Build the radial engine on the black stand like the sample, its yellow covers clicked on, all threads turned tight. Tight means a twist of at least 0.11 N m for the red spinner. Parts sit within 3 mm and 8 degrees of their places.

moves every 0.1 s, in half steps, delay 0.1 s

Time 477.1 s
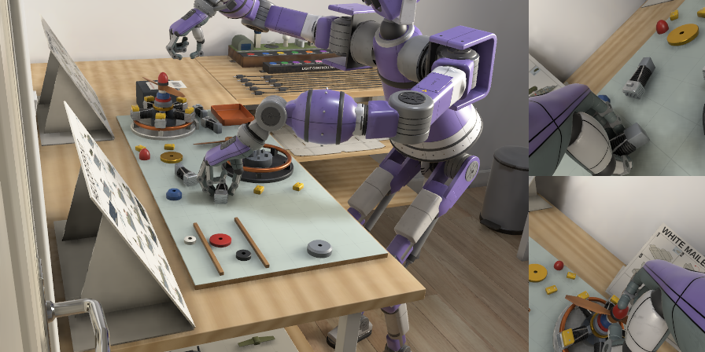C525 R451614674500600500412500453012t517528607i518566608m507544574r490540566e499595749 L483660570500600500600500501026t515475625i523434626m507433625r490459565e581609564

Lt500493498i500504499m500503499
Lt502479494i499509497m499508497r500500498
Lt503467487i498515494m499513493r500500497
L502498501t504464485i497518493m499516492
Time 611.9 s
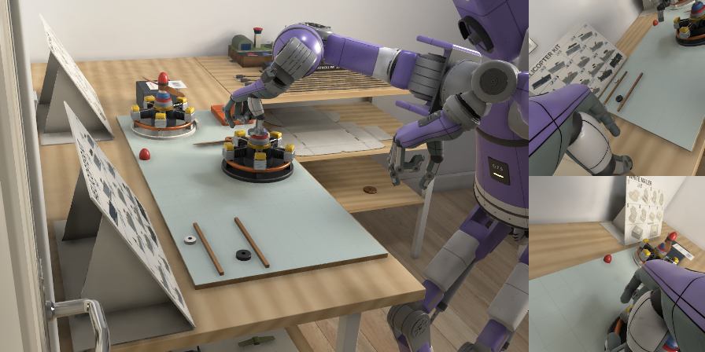C525 R491631581489599490427499568028t516518607i516577608m506543574r490540566e534591644 L569614497500600500598500480018t515475625i515430626m506456574r490460566e658575457

R463554389496512503500
R463556389496514503500
R461556388496514503500e484518379
R460558385495512504500e494520369
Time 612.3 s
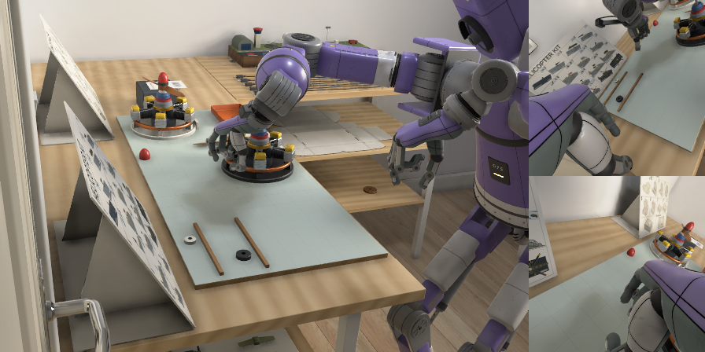C525 R483643557487599490434499575028t516518607i516577608m506543574r490540566e525593619 L569614498500600500598500480018t515475625i515430626m506456574r490460566e658575457

R459556387495510504500
R461554388496510503500
R463548400498508504500
R466538411498506504500
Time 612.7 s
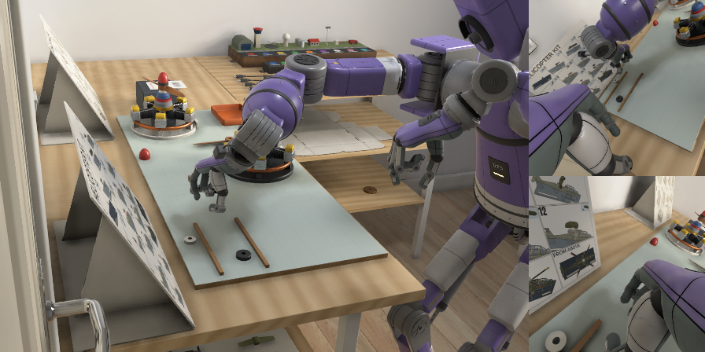C525 R475654533485598489441500580028t516518607i516577608m506543574r490540566e526598590 L569614497500600500598500480018t515475625i515430626m506456574r490460566e658575457

R474526431498504504500
R483516452
R488506475499502502500
hold
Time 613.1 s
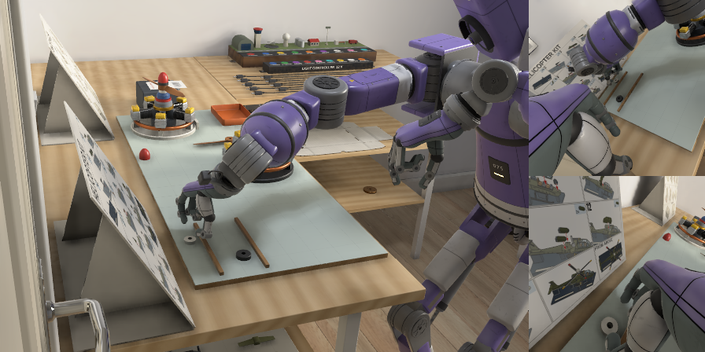C525 R470659519483598489443500582028t516518607i516577608m506543574r490540566e536604567 L569614497500600500598500480018t515475625i515430626m506456574r490460566e658575457

hold
hold
R499514502499498502500i500499500
R498528504t501505500i501495500
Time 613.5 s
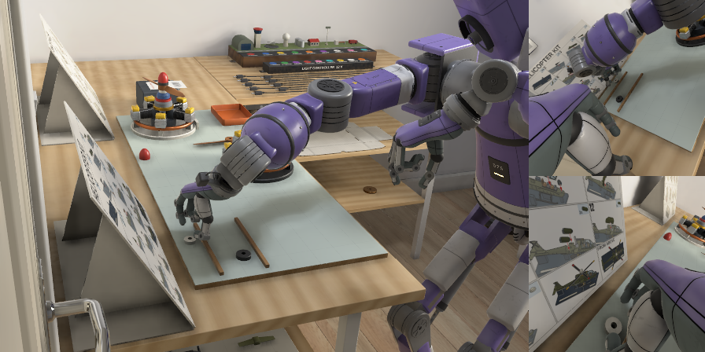C525 R470660519483598488443500582028t516518607i516577608m506543574r490540566e538604564 L569614498500600500598500480018t515475625i515430626m506456574r490460566e658575457

R498534504
R500528500i501495500
R500516500i500496500
R500506500
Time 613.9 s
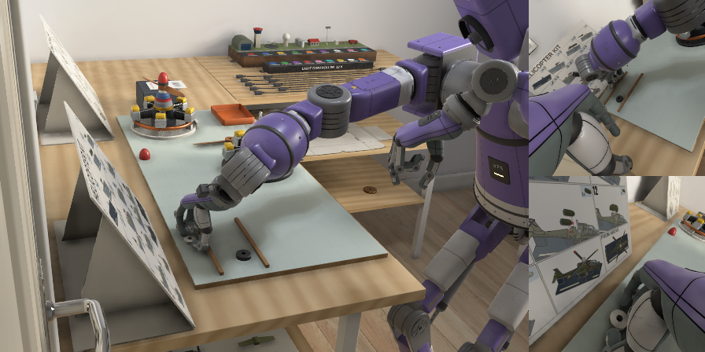C525 R470666519483598488443500582020t517522607i517571608m506543574r490540566e538608564 L569614497500600500598500480018t515475625i515430626m506456574r490460566e658575457

Rt500498500i500499500
Rt500501499i501497499m500500499
Rt500505499i501493498m500500497r500500497
Rt500509498i501491497
R501502498t500510498i501491497m500500497r500500497
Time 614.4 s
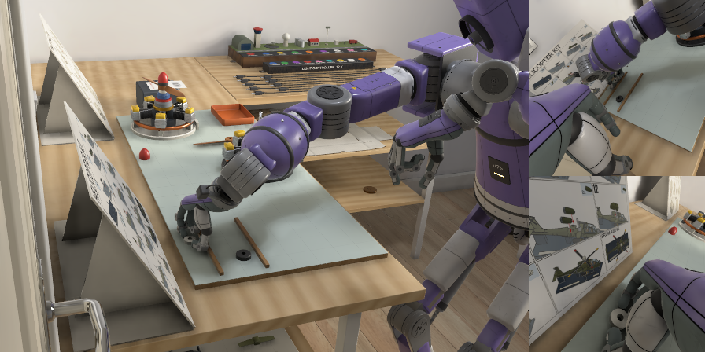C525 R470666519483598488443500582015t517524606i518565606m506543572r490540564e538608564 L569614497500600500598500480018t515475625i515430626m506456574r490460566e658575457

Rt500509498i501493498m500500497r500500497
R500502500t501506499m500500497
Rt501506498i501493498m500500497r500500497
R500500500t501507497i502492497m500500497r500500497
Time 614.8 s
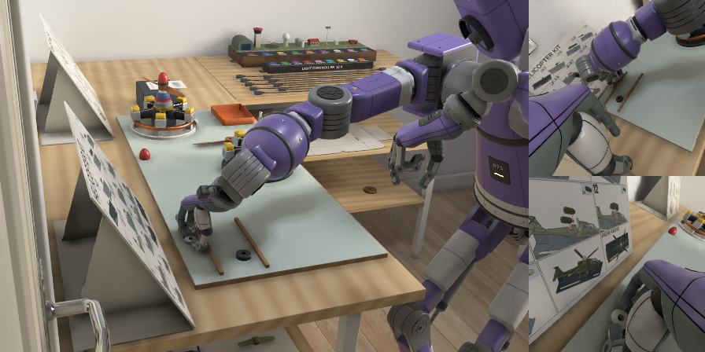C525 R470666519483598488443500582010t517528606i518563606m506543569r490540561e538608563 L569614497500600500598500480018t515475625i515430626m506456574r490460566e658575457

R500486500m500500497
R502470505m500500497r500501498
R507454524500498500500i501491496m500500497r500501498e461464559
R515446547500496500500e447458592
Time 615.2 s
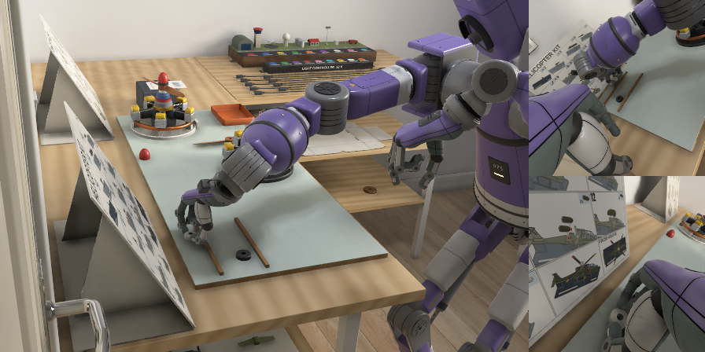C525 R470662520483598488442500582009t518529606i519563607m506543565r490541558e537606565 L569614497500600500598500480018t515475625i515430626m506456574r490460566e658575457

R523444570499494497500e448458613
R529440589499492497500t499506497m500501499r500502499e457458634
R536442606501490498500e467462639
R539444612500490500500e482468645
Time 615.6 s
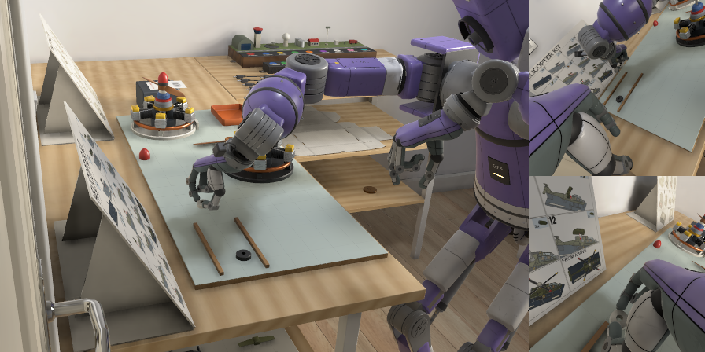C525 R475650535483598487438500579010t518529607i518563607m506544563r490542556e526598588 L569614497500600500598500480018t515475625i515430626m506456574r490460566e658575457

R540446615500488500500e495476639
R541448618501488498500e508478639
R541450618501488498500e520482634
R540454615501488498500
